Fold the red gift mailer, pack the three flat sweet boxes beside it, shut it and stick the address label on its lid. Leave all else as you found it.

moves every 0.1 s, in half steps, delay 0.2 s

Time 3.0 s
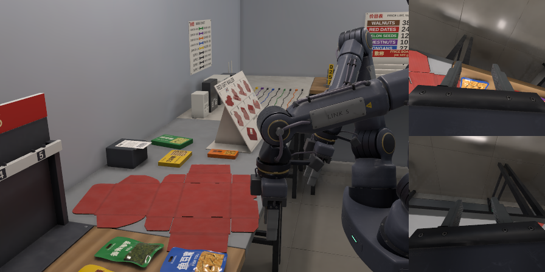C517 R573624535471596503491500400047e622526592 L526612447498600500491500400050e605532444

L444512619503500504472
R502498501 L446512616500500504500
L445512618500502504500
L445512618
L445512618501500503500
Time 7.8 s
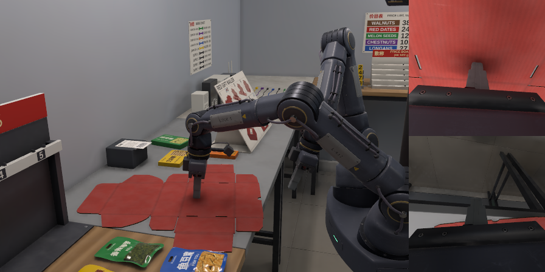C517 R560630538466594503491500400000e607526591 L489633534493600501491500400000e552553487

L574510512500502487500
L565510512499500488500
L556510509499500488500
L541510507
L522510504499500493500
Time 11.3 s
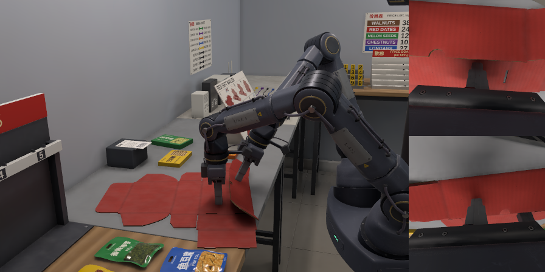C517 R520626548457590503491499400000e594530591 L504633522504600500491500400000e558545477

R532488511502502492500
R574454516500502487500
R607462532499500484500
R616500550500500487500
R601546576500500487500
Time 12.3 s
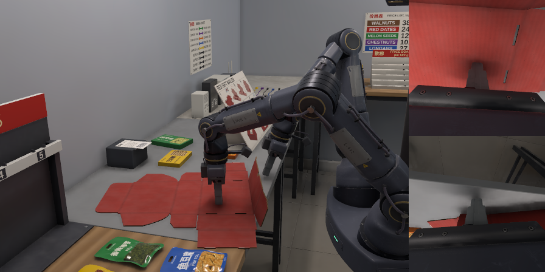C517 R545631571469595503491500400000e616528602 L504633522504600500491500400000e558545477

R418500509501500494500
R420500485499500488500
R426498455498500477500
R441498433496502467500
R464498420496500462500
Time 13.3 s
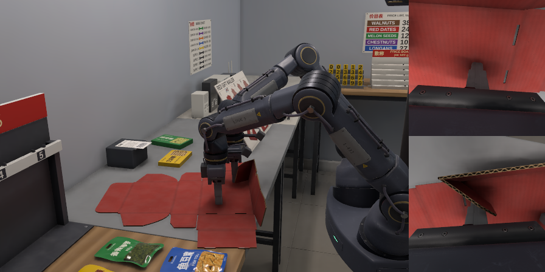C517 R520631555507600499491500400000e578538592 L504633522504600500491500400000e559545477

R530500479
R512496495
R465486521499500502500
R422476546500500504500e471522513
R399472564501500507500e463530516
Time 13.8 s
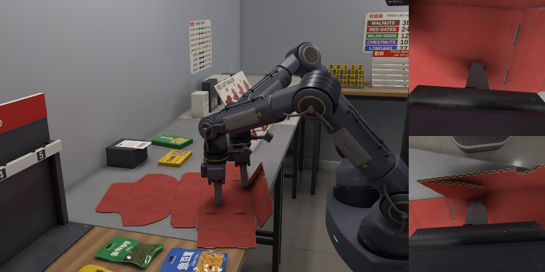C517 R526630549510599499491500400000e578538589 L504633522504600500491500400000e559545477

R403472575501500507500
R418480589501500507500
R428488605501500507500
R437500607501500507500
R436508603501500507500
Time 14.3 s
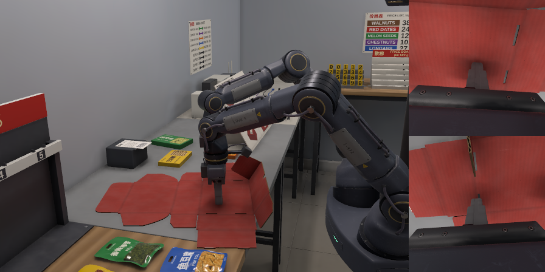C517 R503624568505600499491500400000e571544593 L504633522504600500491500400000e559545477

R443514579501500507500
R458516549
R477510524
hold
hold
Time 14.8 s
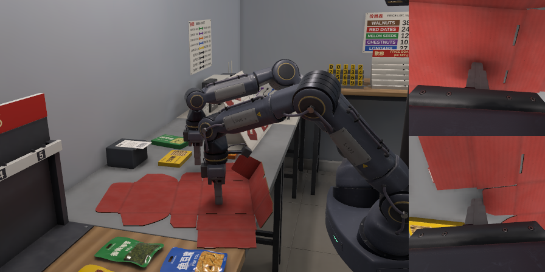C517 R488627588501600499491499400000e565552599 L504633522504600500491500400000e559545477

hold
hold
hold
R502498496
hold
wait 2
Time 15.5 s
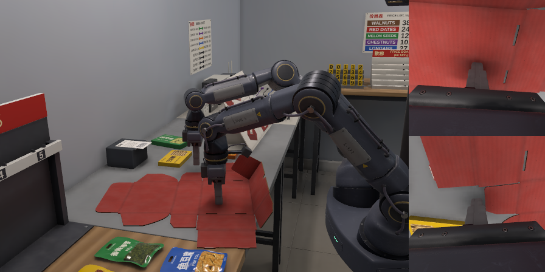C517 R488627588500600500491500400000e564553599 L504633522504600500491500400000e559545477

R491518500
R483534498
R486536497
R495520496
R501508489
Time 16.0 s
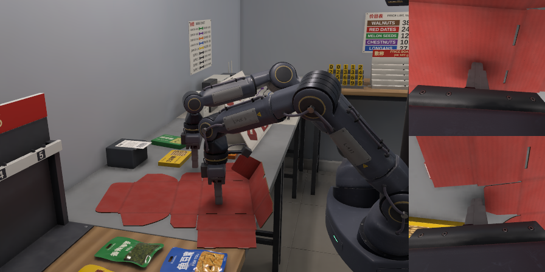C517 R486631588500600500491500400000e562555598 L504633522504600500491500400000e559545477

R501502485
R502500483
R502498487
R502490487
R502480487
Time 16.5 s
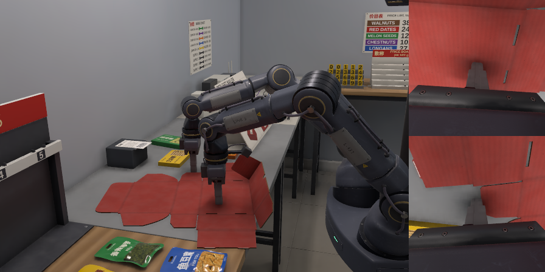C517 R485634587500600500491500400000e561556597 L504633522504600500491500400000e559545477

R501468485
R501460480
R500456473
R501454465
R501456458
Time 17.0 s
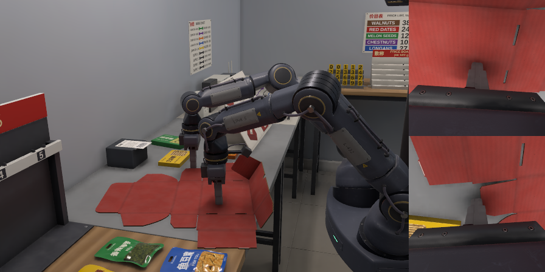C517 R485628586500600501491501400000e561555596 L504633522505600499491500400000e559545477

R500464451
R499478448
R499488442
R498500441
R498500437
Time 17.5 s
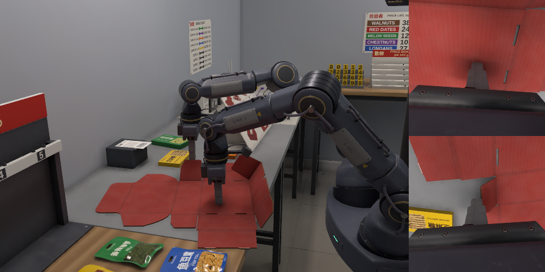C517 R485618577500600500491500400000e561553591 L504633522504600500491500400000e559545477

R498516437
R499532439
R498546450
R497548461 L504504500500500500500
R499542475 L512462497500500504500
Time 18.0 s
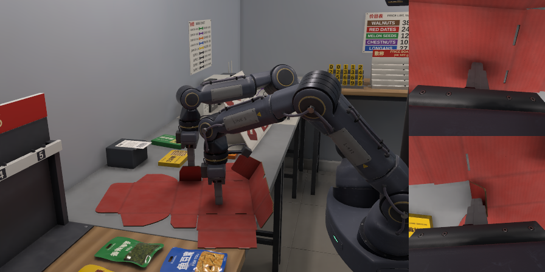C517 R484621561500600500491500400000e559555584 L504633522505600500491500400000e559545477

R501532485 L524410492501500512500
R504516493 L538378485501500516500
R506502496 L553382477502498519500
R521470503501498503500 L578418463501498516500
R543446503502498505500e540454524 L602450450501498516500
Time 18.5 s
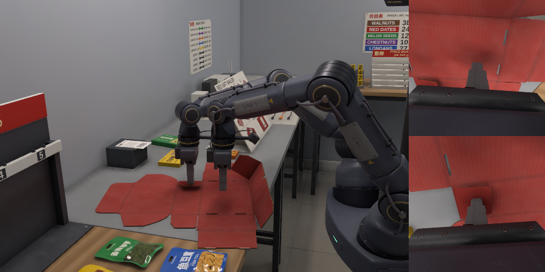C517 R483631555500600500491500400000e556557581 L508618520497600500491500400000e569537472

R565454485501498507500 L618478442501500516500
R579490465500498504500 L616500441501498516500
R584522461500496504500 L590542444501498516500
R580536472 L563580448501498516500
R553540488 L532610458501498516500
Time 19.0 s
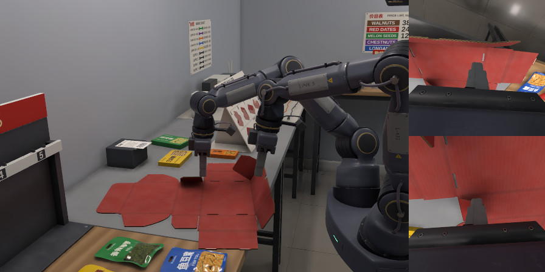C517 R495624552496600500492500400000e566547585 L533607508482598502493500400000e598527455

R522540495 L507616463499500515500
R503532499500500500500 L477578455500500509500
R500522500 L453536446
L429506454
L417500475
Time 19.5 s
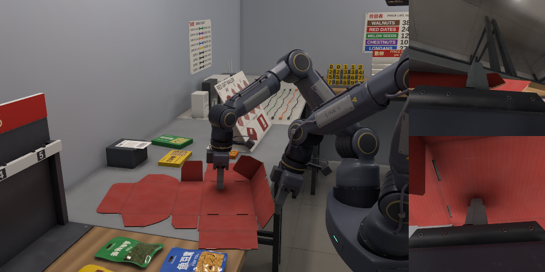C517 R506633548495600500494500400000e571543585 L540630497469595502494500400000e602528451

L413498504499500493500
L420498528498500486500
L434498557498500477500
L451498576498500468500e399534546
L477498584497500461500e405540549
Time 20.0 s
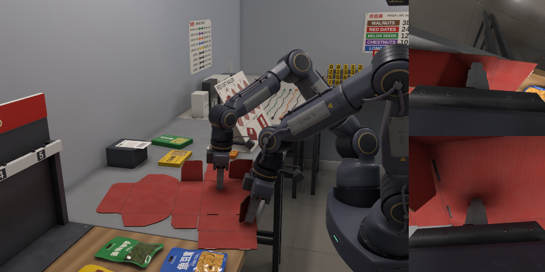C517 R506633548495600501494500400000e570543585 L520631492474597502494500400000e589530456

L501500580498500459500
L524498574498500468500
L538498559498500477500
L545498544
L542498527
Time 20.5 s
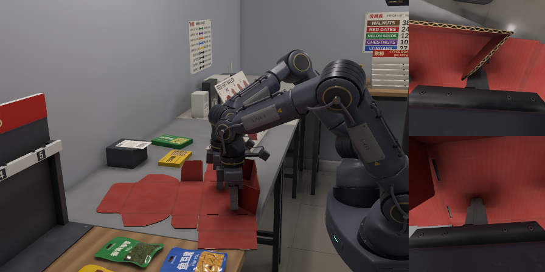C517 R506633548495600500494500400000e570543585 L515631512505600500494500400000e567538468

L532498516
L512496503
L462486486501500503500
L414476467500500504500
L390472453500500504500
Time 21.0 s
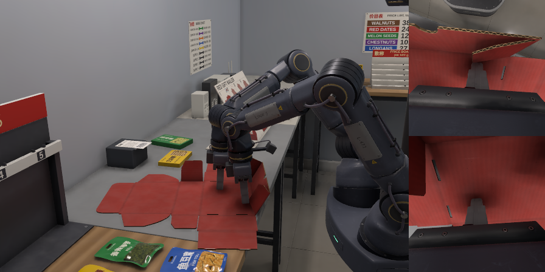C517 R506633548495600500494500400000e570543585 L523631519510600499494500400000e568538471

L392474443501500507500
L405480427501500507500
L413488409501500507500
L418500404501500507500
L420508409500500509500
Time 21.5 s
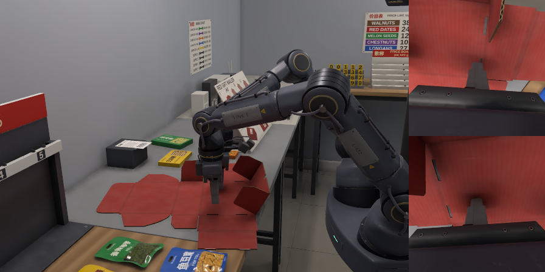C517 R506633548495600500494500400000e570543585 L499625506505600500494500400000e561543469

L431514431
L450516458498500504500
L473510482
L492502494
L500498500
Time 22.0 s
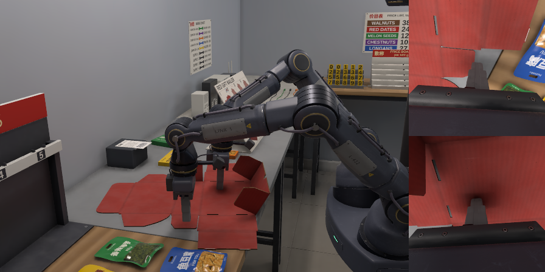C517 R506633548495600500494500400000e571543585 L481627486501600500494500400000e553551464

hold
L502502501
L504516497
L504532493
L505532494
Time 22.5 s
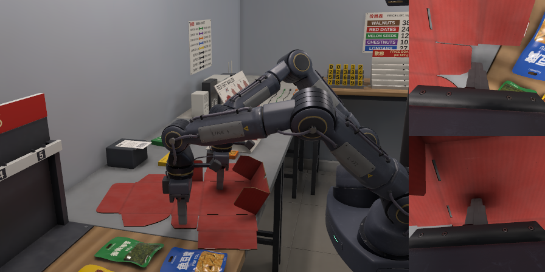C517 R506633548495600500494500400000e571543585 L479628485501600500494500400000e553552464

L504522502
L502510510
L502504514
L503500517502500501500
L504500515
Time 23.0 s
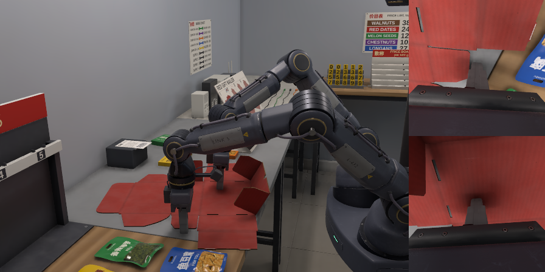C517 R506633548495600501494500400000e570543585 L480634485500600500494500400000e552553463

L502492510
L504480511
L503468512
L505460518
L504454524
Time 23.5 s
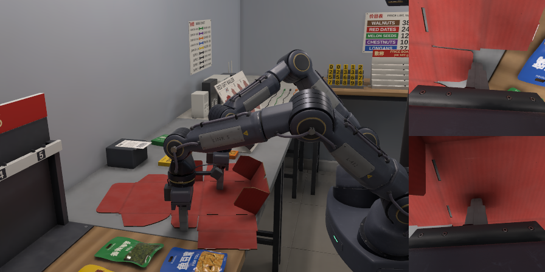C517 R506633548495600501494500400000e571543585 L480632486500600500494500400000e552553464

L504452533
L506456543
L506464547
L507478550
L507490555
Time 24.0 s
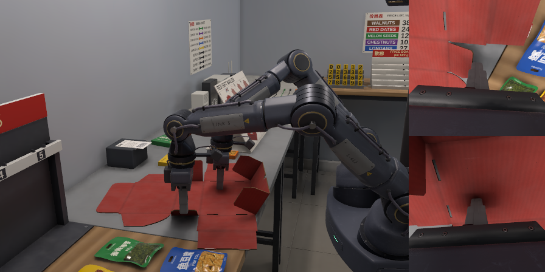C517 R506633548495600501493500400000e570543585 L480621491500600499494499400000e554550467

L507498563
L507500563
L507516563
L506532561
L506546552
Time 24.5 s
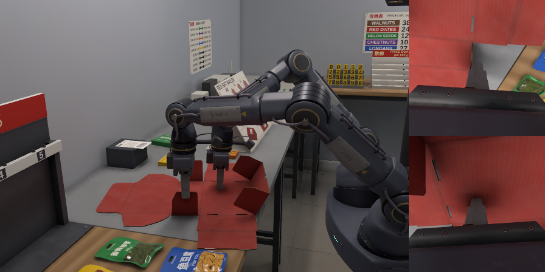C517 R506633548495600500494500400000e571543585 L481618505500600500494500400000e553551474

L505548540e483520516
L504542524
L502532514
L502518505
L500500500500500500536
